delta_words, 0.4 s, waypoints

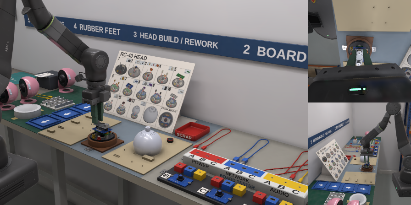R -203 503 1264, 0 100 0, 50 1 87, 21. Base. Camera 596, 0 33 95, 100 -1 0

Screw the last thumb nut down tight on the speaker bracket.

R right 0 ccw 23 close 11 B500501500
